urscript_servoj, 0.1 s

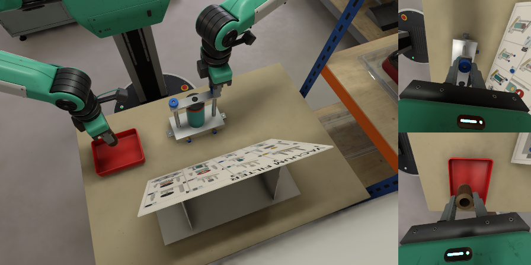R joints 124 34 -131 119 -73 60 149, 493 -162 122, 0 0 -100, 98 20 0, 35. L joints 109 44 -104 118 -79 83 -20, 493 169 175, 0 0 -100, 100 -4 0, 26. Torso joints 593. Base. Camera 888 -3 745, -44 13 -89, 34 94 -3
servoj([2.1577, 0.5892, -2.2885, 2.0705, -1.2809, 1.0493, 2.6024]) # right
rq_move(174) # right
servoj([1.8963, 0.7670, -1.8120, 2.0673, -1.3757, 1.4476, -0.3544]) # left
rq_move(196) # left
set_torso([0.593])
set_base([0.000, 0.000, 0.0000])

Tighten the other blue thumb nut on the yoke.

servoj([2.1563, 0.5883, -2.2887, 2.0692, -1.2814, 1.0487, 2.6023]) # right
rq_move(196) # right
servoj([1.8632, 0.7732, -1.7743, 2.0700, -1.3989, 1.4730, -0.8633]) # left
rq_move(255) # left
set_base([0.000, 0.000, 0.0001])
